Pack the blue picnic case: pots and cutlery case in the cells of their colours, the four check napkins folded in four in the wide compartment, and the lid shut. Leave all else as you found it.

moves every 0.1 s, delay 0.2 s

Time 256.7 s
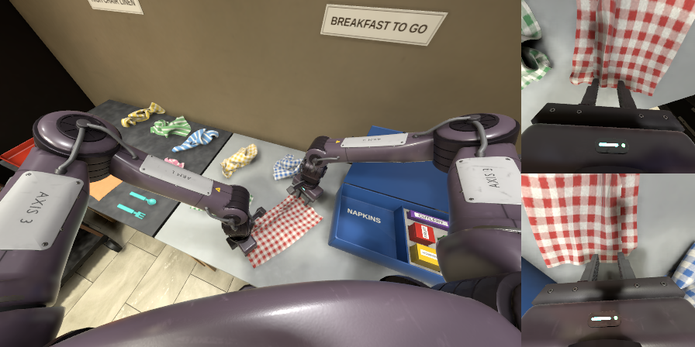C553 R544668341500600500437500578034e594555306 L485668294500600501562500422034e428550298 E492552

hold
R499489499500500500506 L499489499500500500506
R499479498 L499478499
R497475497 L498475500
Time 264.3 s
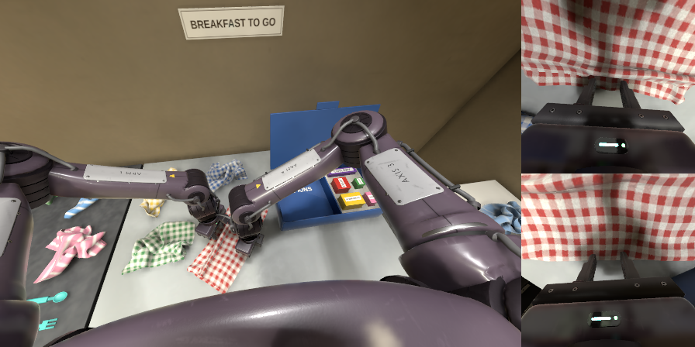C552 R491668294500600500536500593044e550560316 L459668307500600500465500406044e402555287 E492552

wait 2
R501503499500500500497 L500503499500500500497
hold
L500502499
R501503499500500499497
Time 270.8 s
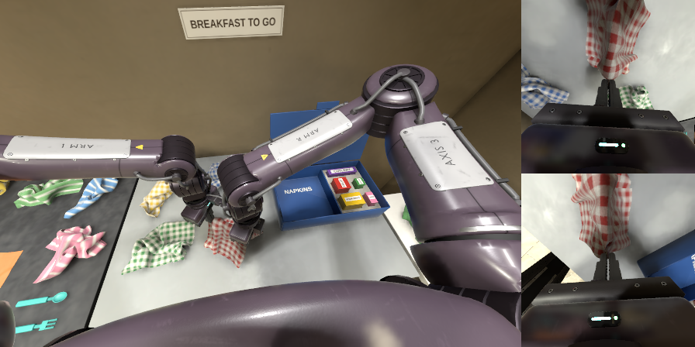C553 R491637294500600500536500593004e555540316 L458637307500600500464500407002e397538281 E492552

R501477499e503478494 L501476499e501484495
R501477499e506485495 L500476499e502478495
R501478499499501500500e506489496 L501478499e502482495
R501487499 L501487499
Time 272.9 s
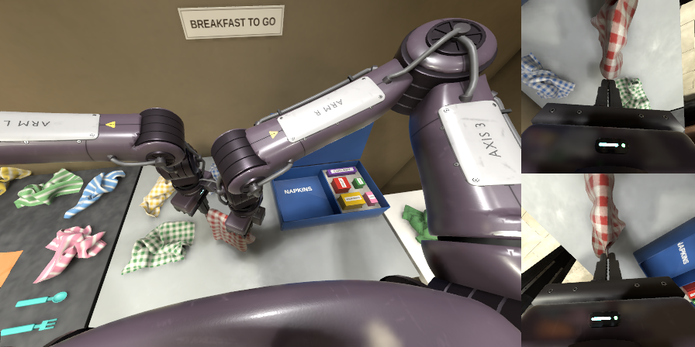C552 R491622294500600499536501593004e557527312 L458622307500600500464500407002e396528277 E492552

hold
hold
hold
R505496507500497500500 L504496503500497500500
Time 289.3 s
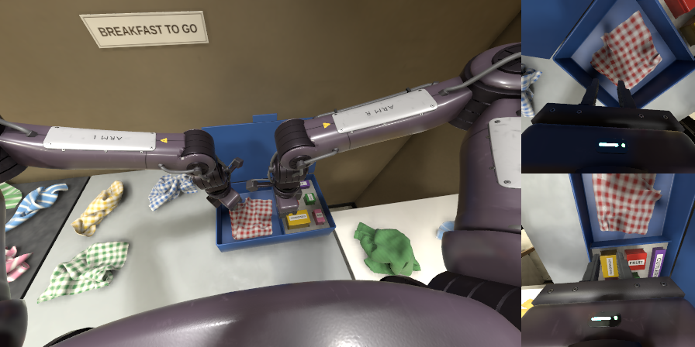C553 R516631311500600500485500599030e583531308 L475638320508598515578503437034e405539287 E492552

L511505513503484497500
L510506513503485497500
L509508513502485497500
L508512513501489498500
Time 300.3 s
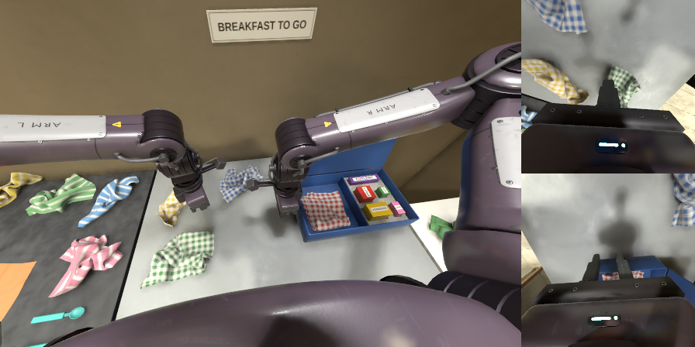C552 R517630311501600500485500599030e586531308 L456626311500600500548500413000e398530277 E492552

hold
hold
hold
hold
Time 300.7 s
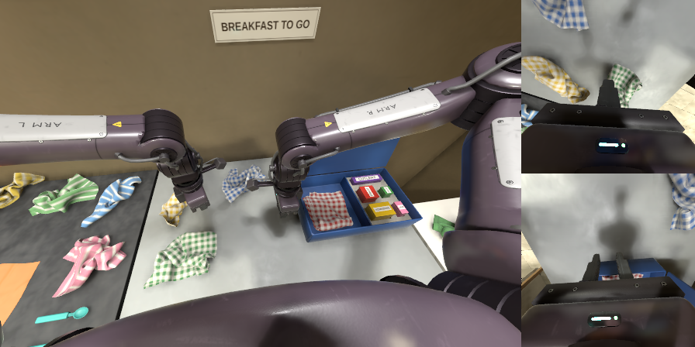C553 R516630311500600500485500599030e583531308 L455626311500600500548500413000e395530277 E492552

R495505517500494500506 L501507510500504500536
R493511535500488500500 L505515521500508500500
R493514542500487500500 L507518526500509500500
R494513541500487500500e479505508 L507517526500509500500
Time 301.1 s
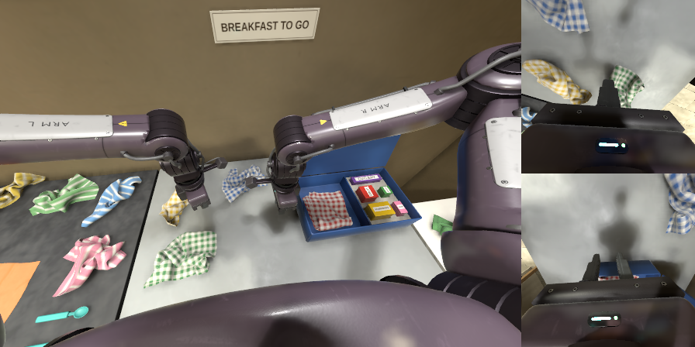C552 R515632317500600500478500598030e582531309 L456628315499600500545500411000e397530279 E492552

R493512539501487500500e479503507 L506516524500509500500
R492512538501487500500e478504507 L506516523501509499500
R492512539501486500500 L506516523501509499500
R492512540501486500500 L506516524501509500500
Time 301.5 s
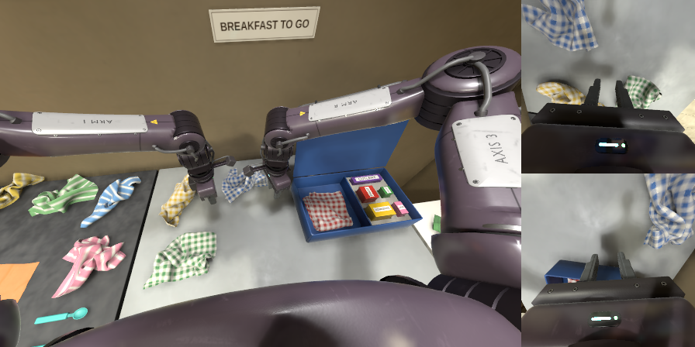C553 R511638334501600500459501591036e574533311 L458636326500600499532499405035e404534285 E492552

R493513540500487500500 L506516524501509500500
R493511537500488501500 L506515522500508500500
R495506522501492501500 L503509513500505500500
hold
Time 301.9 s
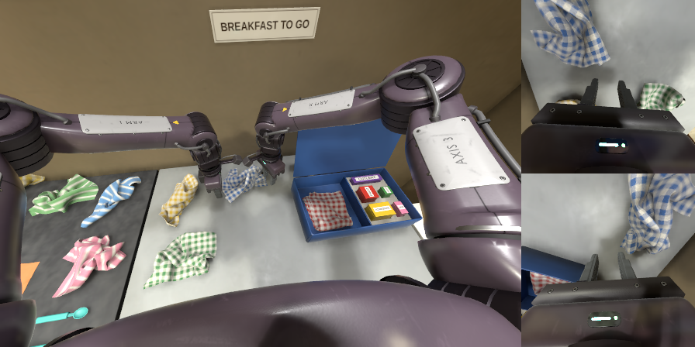C553 R507644353501600499441501581036e562537314 L461644337500600500518500402036e412538291 E492552

hold
hold
hold
hold
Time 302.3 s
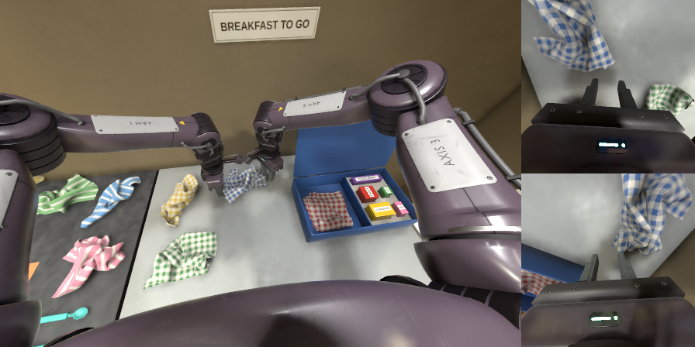C553 R506645356500600500437500578036e559539315 L461645339500600500515500401036e415540292 E492552

R501500500 L500500500
R502500500 L500500500
hold
hold
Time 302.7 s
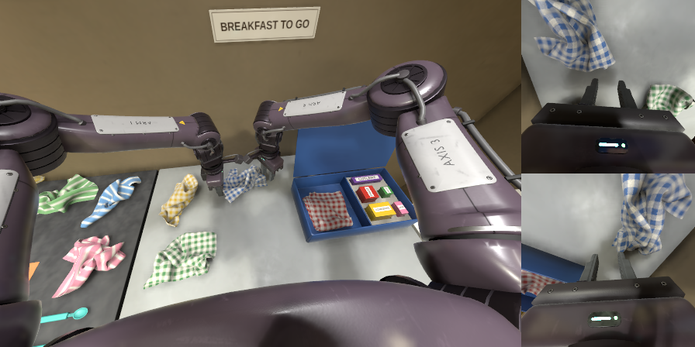C553 R507645357500600500437500578036e559539315 L461645339500600500515500401036e415540292 E492552

hold
R500505499500497500464 L499505499500495500464
R500510499500494500500 L499511499500490500500e502507502
R500513499500494500500e495513502 L498513499500488500500
R500513499500494500500e496514502 L498512499501488500500
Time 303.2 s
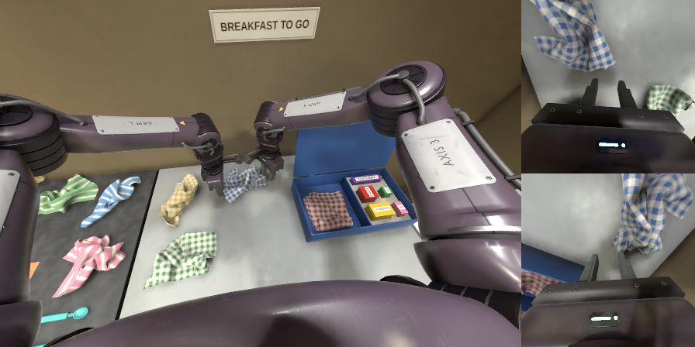C553 R507646357500600500436500577036e558540315 L461646340500600500518500402036e415541293 E492552

R501512499500493500500e496514502 L498512499501488500500
R500512499500493500500e494512501 L498512499500488500500
R501512499501494500500e496512501 L498513499500489500500
R500512499501493500500e497514501 L498512499500489500500
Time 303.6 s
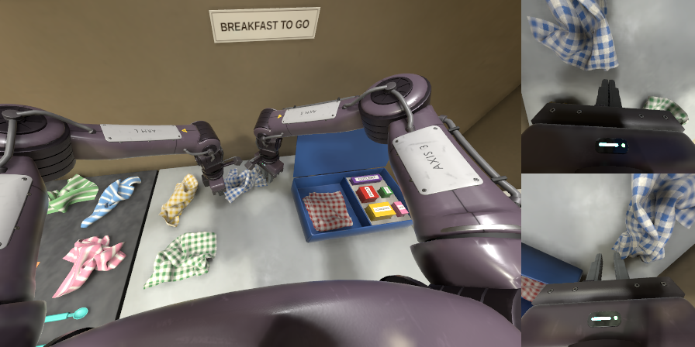C553 R507653357500600500428500570013e558545316 L460653339500600500536500407000e415545293 E492552

R500511500500493500500 L499511499500488500500
R500513499500494500500 L500512498500489500500
R500511500500496500500 L500511500501494500500
R500510500 L501510501
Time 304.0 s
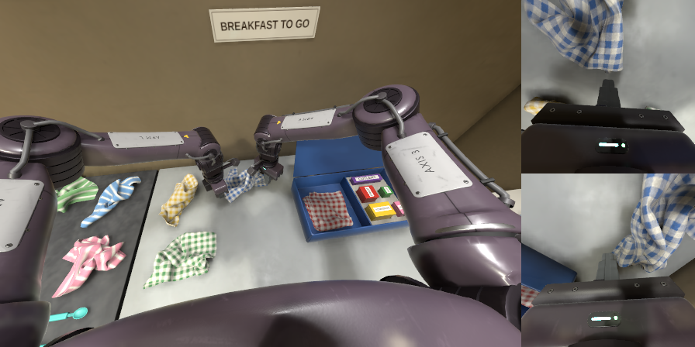C553 R507658357500600500421500562000e556549316 L459658340500600500553500415000e415550293 E492552

R500510500 L502510500
R499510501 L503510501500500500500
R499510501e494516499 L505510503
R499509502e495516498 L507509503
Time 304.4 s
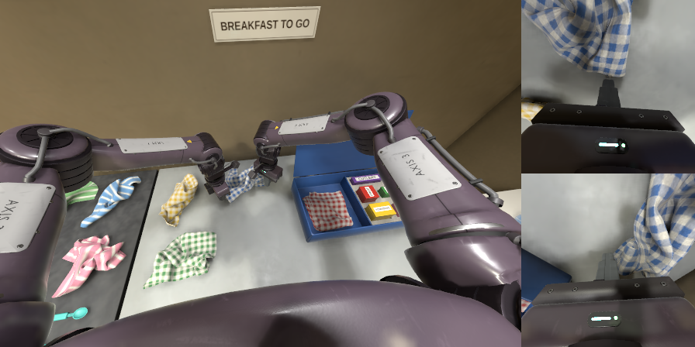C553 R507663358500600500419500559000e554552316 L460663340500600500557500418000e416553294 E492552

L504505502
R500501499
hold
L500499498
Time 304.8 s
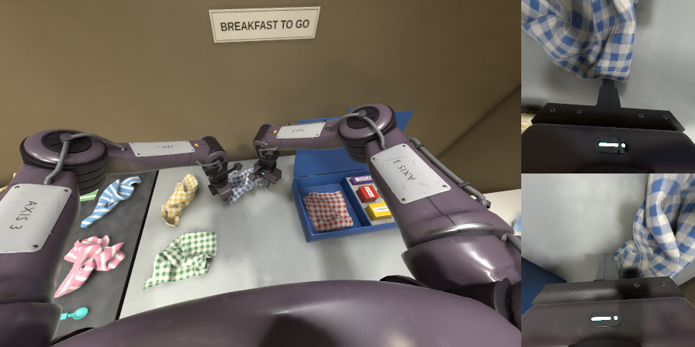C553 R506667359500600500419500559000e553557316 L462667342500600500557500418000e420557295 E492552

hold
hold
hold
R501498498
hold
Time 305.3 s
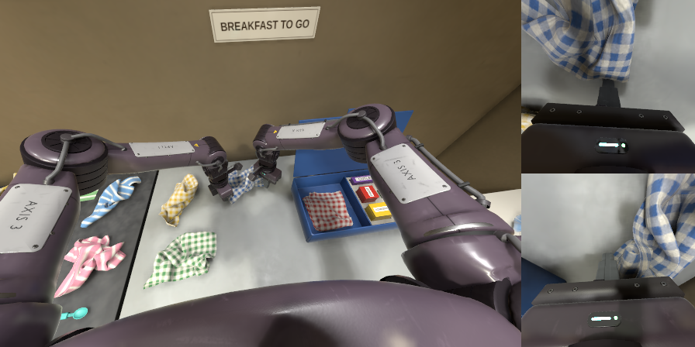C553 R506667359500600500419500559000e553557316 L462667342500600500557500418000e420557295 E492552

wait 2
R500500499
R500501498 L500500498
R500501498 L500501498
R501501499 L500502499
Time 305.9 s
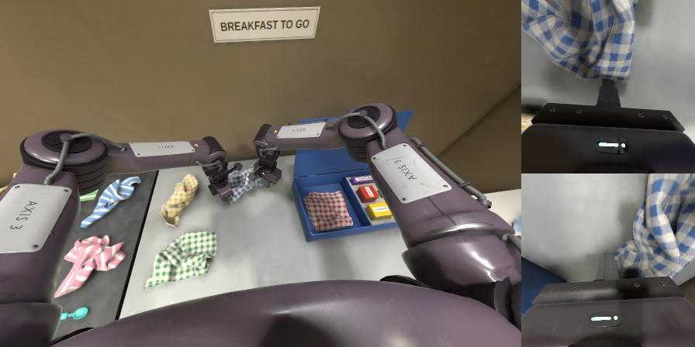C553 R506667359500600500419500559000e553557316 L462667342500600500557500418000e420557295 E492552

R501501499
hold
hold
R501502497 L498502499
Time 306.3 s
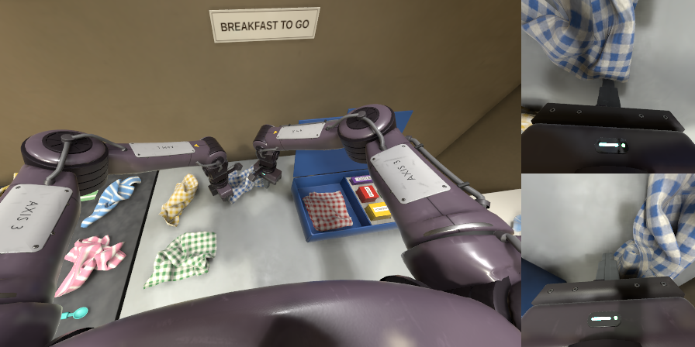C553 R506668359500600500419500559000e553557316 L462668342500600501557500418000e420557295 E492552

R502502494 L493502499
R503502492 L488502498
R504502492 L486502498
R503502491 L485502499
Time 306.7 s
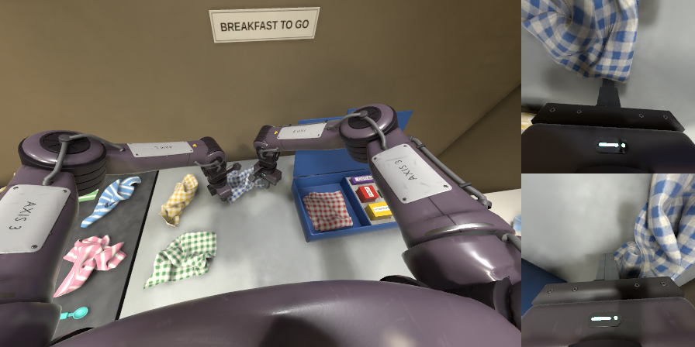C553 R506668358500600500419500559000e554557316 L460668342501600501557500418000e419557295 E492552

R503502490 L486502499
R504502491 L486502498
R504502491 L486502498
R503502491 L486502499
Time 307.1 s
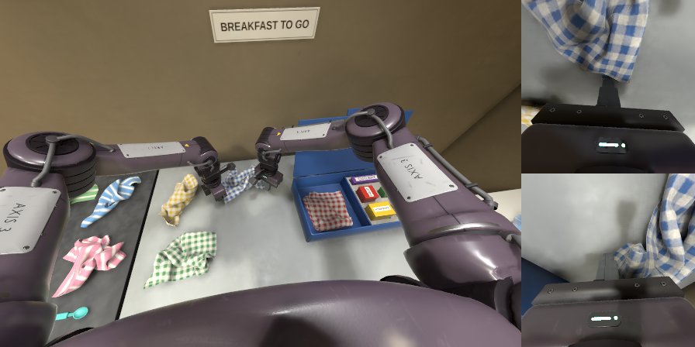C553 R507668355500600500419500559000e557557316 L455668342501600501557500418000e415556294 E492552

R503502491 L486502499
R504502491 L486502498
R504502490 L486502498
R503502492 L488502498
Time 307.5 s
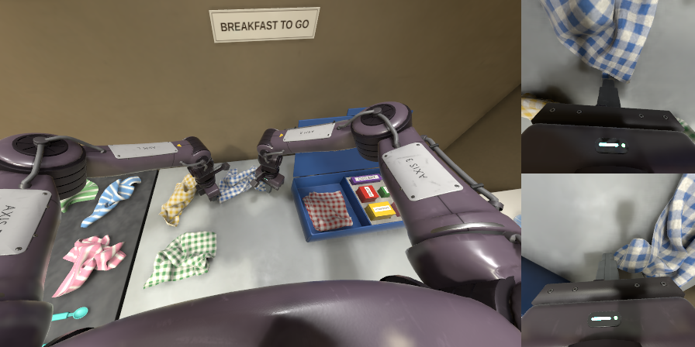C553 R508668352500600500419500559000e559556316 L449668342501600501557500418000e412556292 E492552

hold
hold
hold
hold
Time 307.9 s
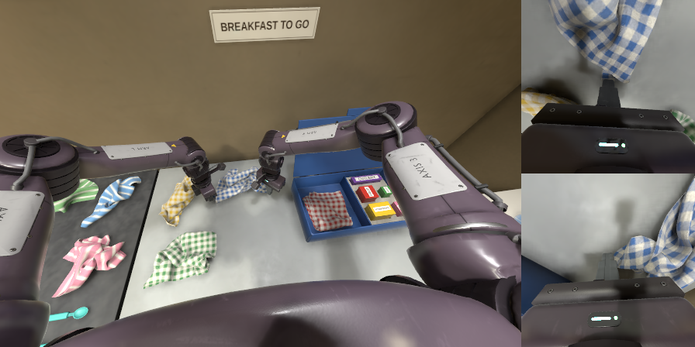C553 R509668351500600500419500559000e561556316 L446668342501600501557500418000e410556291 E492552

R501495498500500500536 L499495499500500501536
R501488498 L499489498500499501500
R499485500 L501486499500493500500
R499486500 L502486498500487500500
R500488500 L503488497499485500500
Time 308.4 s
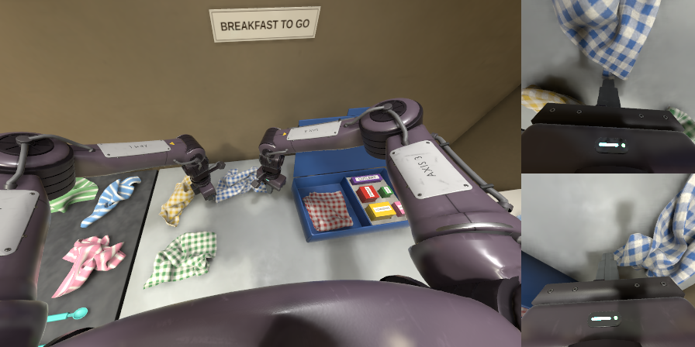C553 R509664350500600500419500559000e562554315 L446665341500600501559500419000e409554290 E492552

R500489501 L503489498499485500500
R499489501 L503489498500485500500
R499489501 L503489498500485501500
R499489501 L503489498500484500500e502496502
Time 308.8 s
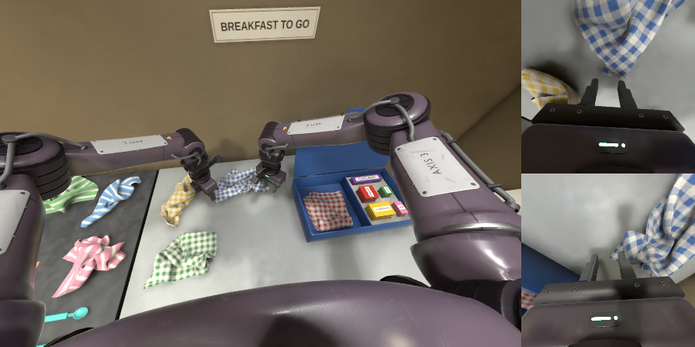C553 R509659351500600500419500559036e563551316 L447660341500600500576500434036e408553290 E492552

R499489501 L503489497500485500500e501497501
R499489501499500499500 L503489498500485500500e501498501
R499490501 L503490498499486500500e502501502
R500494501500500500500 L502493498499492500500e502501503
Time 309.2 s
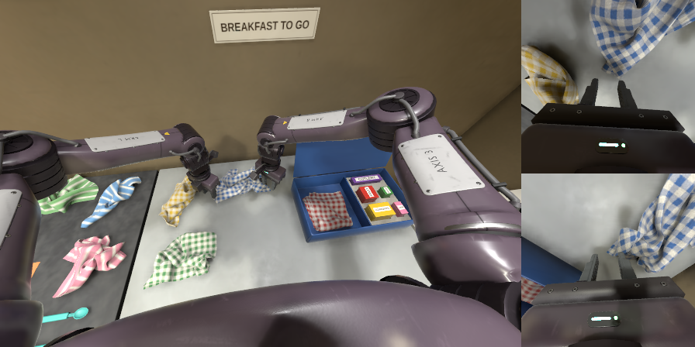C553 R508655352500600500419500559036e563549316 L448655341500600500589500454036e406552289 E492552

R500498500 L501498498500497500500
hold
hold
R500502499500495500497 L498504502500496499464
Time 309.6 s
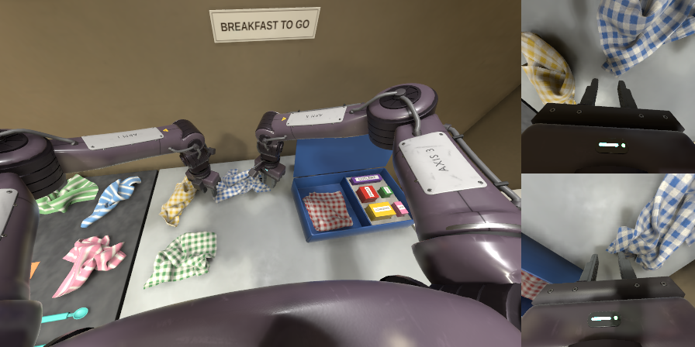C553 R508653352500600499419501559036e562548316 L449653340500600499594500465036e406552289 E492552

R499504499500491500497 L497510505500491497500
R498505499501489500500 L497512506499489496500
R498505498501488500500 L497511505499489496500
R499505499500489501500 L497510505500490497500
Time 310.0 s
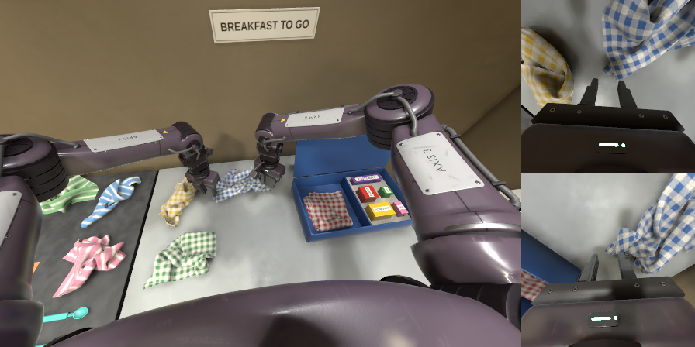C553 R507654353500600500414501551035e561548316 L448656342503600499596497473036e406554289 E492552

R499505499500490501500 L497510504500490497500
R499508500500494500500 L499509503500494498500
R499510501 L501509500
R499511502 L502508499
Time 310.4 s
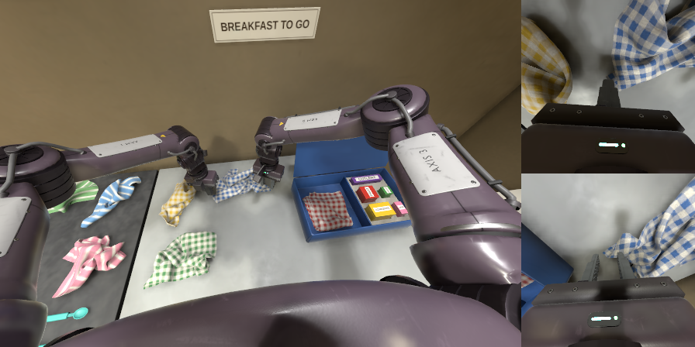C553 R507657352500600500407500537033e560548316 L446661345508600499599492488000e406558288 E492552

R499511502 L503508498
R500511502 L504507498
R499511501 L504505499
R499511501 L505504499
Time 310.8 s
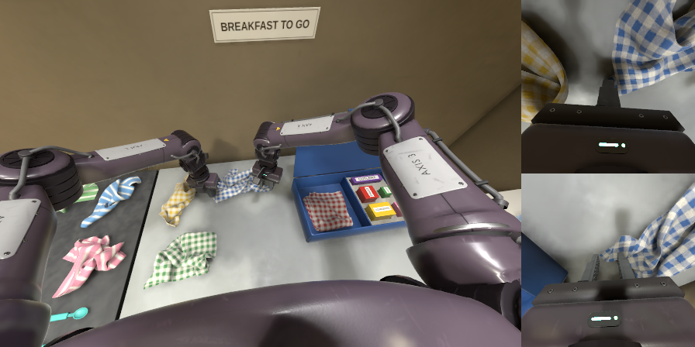C553 R506662354500600500407500536033e557552316 L447665344508600499599492488000e407561289 E492552

R499509502 L505504498
R500505500 L503502498
R500501499
hold
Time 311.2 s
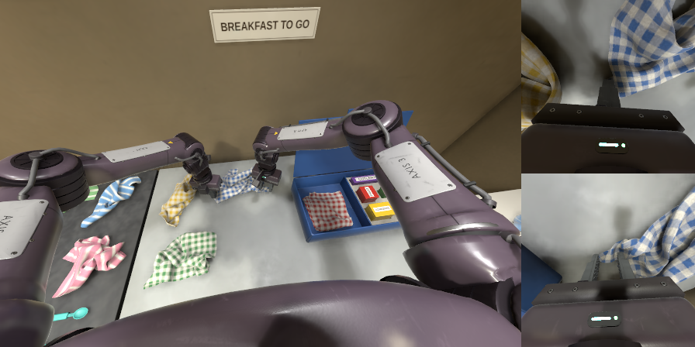C553 R505667355500600500407500537033e555555316 L449667344508600499599492488000e409562289 E492552

hold
L500500499
R501501499 L500501499
hold
L501501498
hold
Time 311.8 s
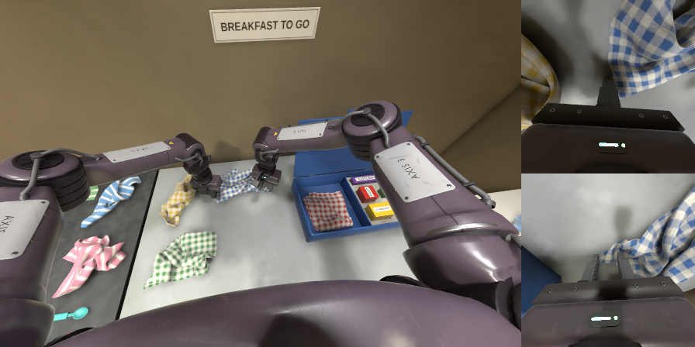C553 R505667355500600500407500537033e555556316 L449668345508600499599492488000e409563289 E492552

hold
L500501499500500500534
hold
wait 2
L500502498
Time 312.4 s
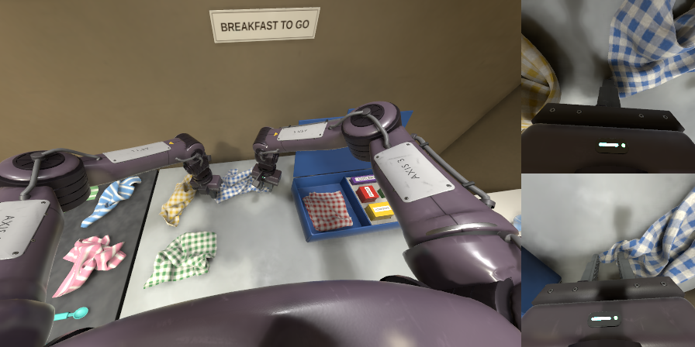C553 R505667355500600500407500537033e555556316 L449668345508600499599492488000e409563290 E492552

L499502498
R500501499
hold
hold
L499502498
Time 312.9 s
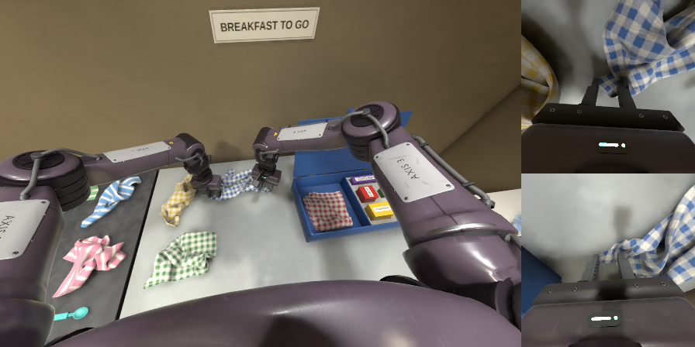C553 R505667355500600500407500537033e554556316 L449667345508600499599492488034e409563290 E492552

hold
L499501498
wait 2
L500502498500499504500
L500502498501498507500
L500502499501499506500
hold
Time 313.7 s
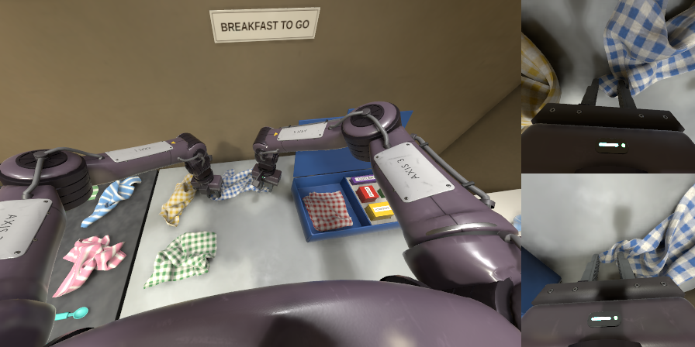C553 R505667355500600500407500537033e555556316 L450667345504600500599496489034e410563290 E492552

hold
hold
hold
hold
hold
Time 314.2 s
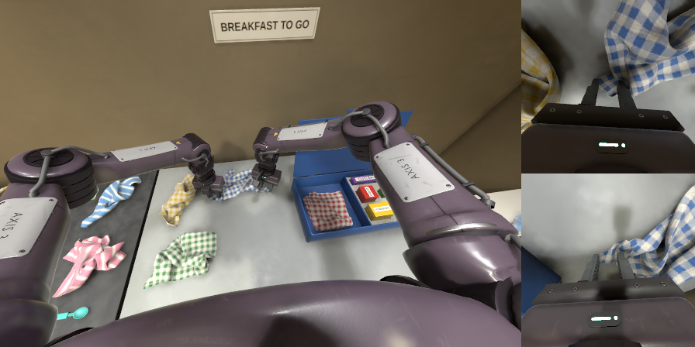C553 R505667355500600500407500537033e554556316 L449668345500600500599500489034e412563291 E492552

R500502499 L500502498
L500503498
R501503498
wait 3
R501503499500499499497 L500503499499500499497
hold
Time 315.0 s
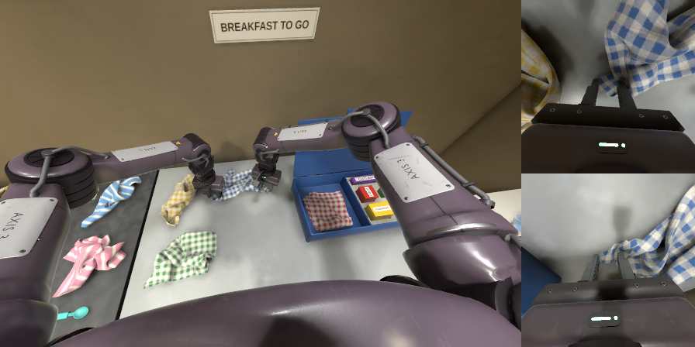C552 R505668356499600500407499537033e555556316 L449668345500600501599500489034e412563291 E492552

hold
hold
L500504498500500500497
R501503498500501499497 L500503498
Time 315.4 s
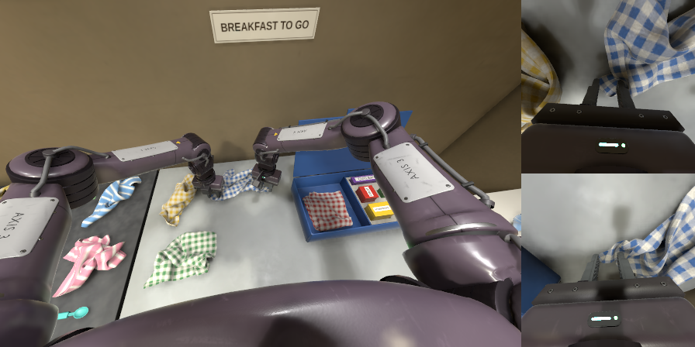C552 R505668356500600500407499536031e554556317 L449668345500600500599500489031e412563292 E492552

L501503498500500500497
R502503498500500500497
L501503498500500499497
R502503498499500499497
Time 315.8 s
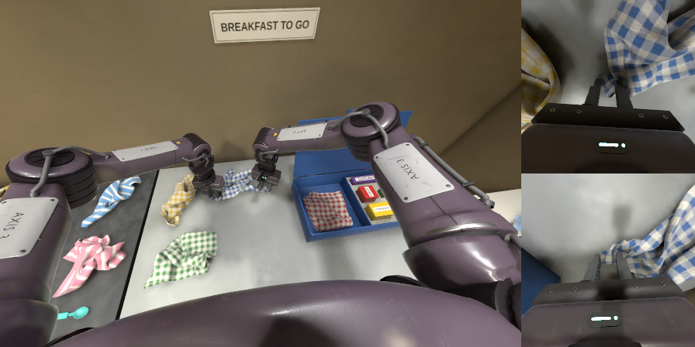C552 R505668356499600501407499537025e554556316 L449668345500600500599500489026e412563292 E492552

R502502498 L501502498499500499497
R502502498500500499497
R502503498 L501503498500500500497
R502503498500500499497
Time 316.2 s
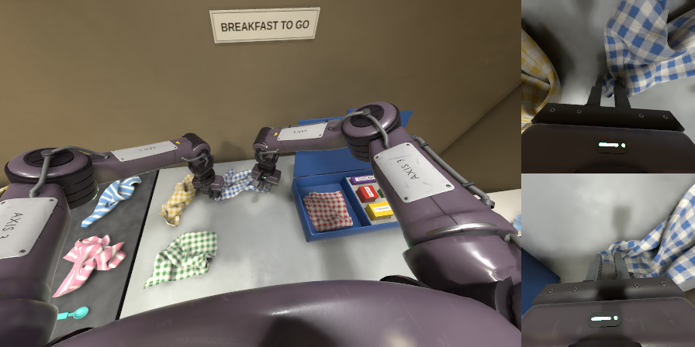C553 R505668356499600500407499536020e555556316 L449668345501600500599499489021e412563291 E492552

L501503498500499500497
R502503498500500499497
L501503498499500499497
R503503498499500499497
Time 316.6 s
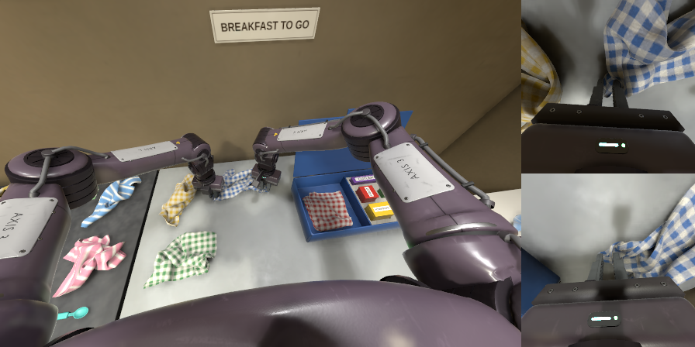C552 R505668356499600501407499536015e555556316 L449668345500600500600500490016e412563291 E492552

L501503498500500500497
R502503498500500500497
L501503498500500500497
R503503499500500499497 L501502498
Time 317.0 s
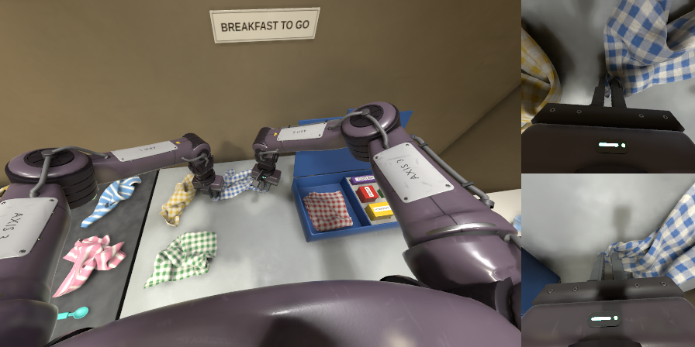C552 R505668355499600500407499536010e554556316 L449668345500600500599500490011e412563291 E492552

L501502498499500499497
R502502498500500499497
L500503498500500500500
R502503498
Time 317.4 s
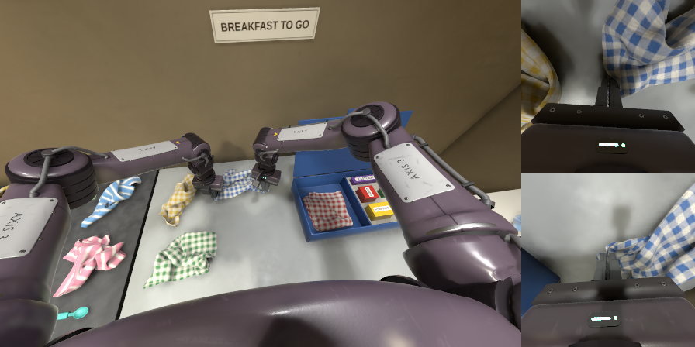C552 R505667356499600500407499536002e555556316 L449668345501600500599499490002e412563291 E492552

hold
hold
R502503498499500499507
hold
hold
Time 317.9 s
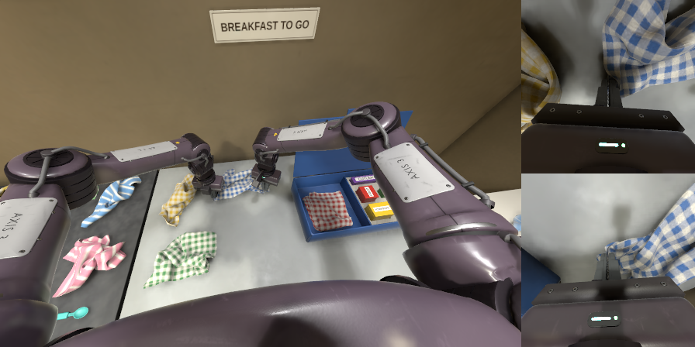C552 R505668356500600501407499537002e555556316 L449668345501600500599499490002e412563291 E492552

R503503498500500500500
hold
hold
hold
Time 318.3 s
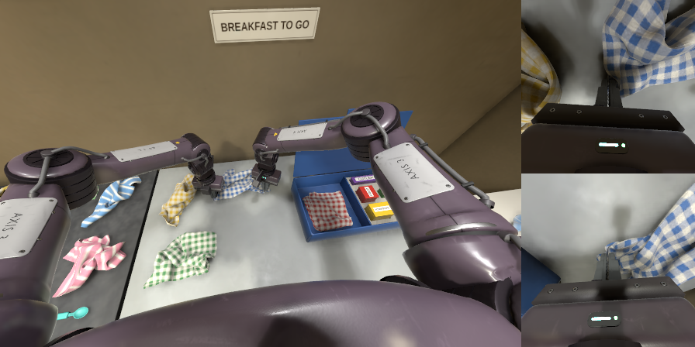C552 R505668355499600500407499537002e555556316 L449668345501600500599499490002e412563291 E492552

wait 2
R503492496499504500490 L500492496501506500500
R504480494497509500500 L500480494503513500500
R503473494496511501500 L501473494504515499500
R502472493496511502500 L501472493504515499500
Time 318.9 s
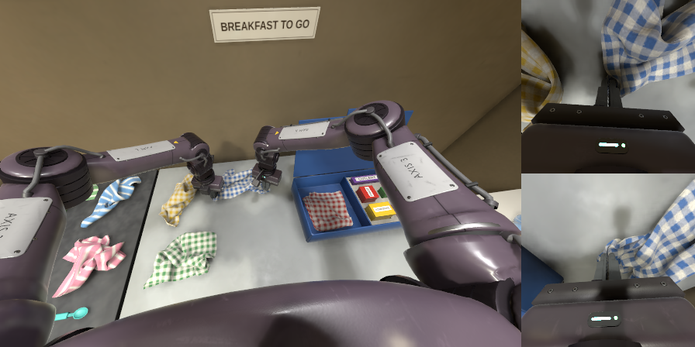C553 R506665354499600499409500541002e556556316 L449665344501600501599499483002e410562290 E492552

R502472494497511502500 L501472493503515499500
R502474493497511501500 L501473493503515499500
R503475492496511502500 L501474492504514498500e486484490
R504475490496511504500 L500475491504513497500e484485488
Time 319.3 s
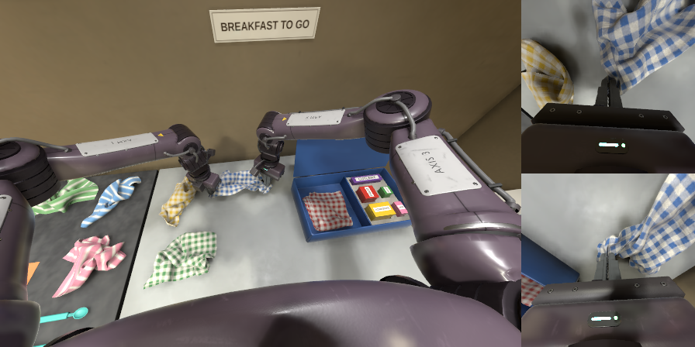C553 R506653352496600494417500556002e562550316 L450653342503600507592500460002e403554287 E492552

R504475489496511505500 L500476491504513496500e483488486
R504476489496511504500 L500476490504513496500e485489486
R503476489497511504500 L500475490504513496500
R504475489497512505500 L500476489504513496500
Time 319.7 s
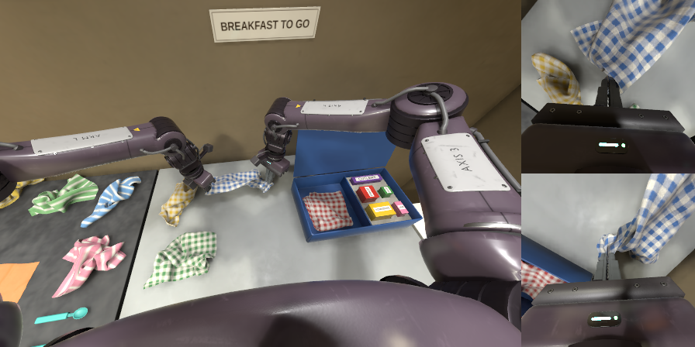C553 R508642348489599489428500569002e571546314 L450642338510599512581499442002e395547281 E492552

R504476489496512505500 L501476489504512496500
R504476489496511504500e518493493 L501475490504512496500
R504476490497511504500 L500475490503513496500
R504475490497511505500 L500476489503513496500
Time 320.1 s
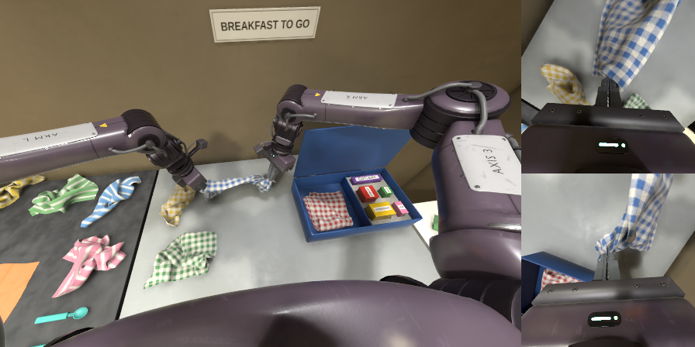C553 R509631344480597487441499581002e581544312 L450631334519597516568498427002e388543272 E492552

R504475489496511504500 L500476490504513496500
R504475489496511504500 L500475489504513497500
R504476488497509504500 L500475488503510497500e493491486
R504476488499506504500 L500475488502508496500
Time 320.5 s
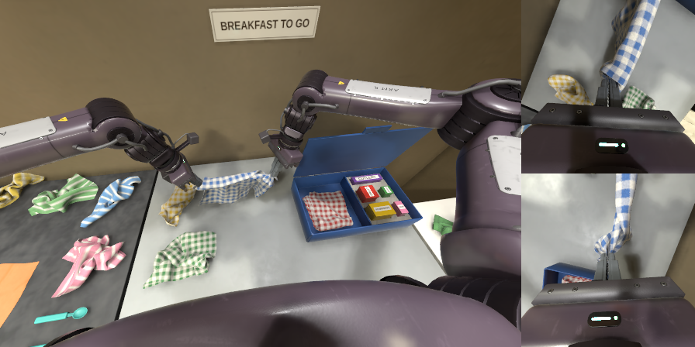C553 R510619340471595486456500590002e590541307 L450620330528595516552499414002e382540264 E492552

R504475488499505503500 L500475488501508496500
R504475487499505503500 L500475487500507497500
R504475487499505503500 L500475487500507497500
R505475488499506503500 L501474487501507496500
